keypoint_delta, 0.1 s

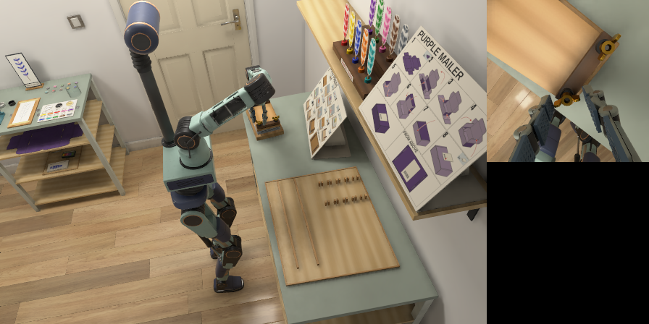R -75 1283 1461, 0 100 -1, 90 0 -44, 47. Base. Camera 1399, -9 73 67, 99 12 0

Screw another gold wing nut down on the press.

R498501500500500500500500499 B500500500
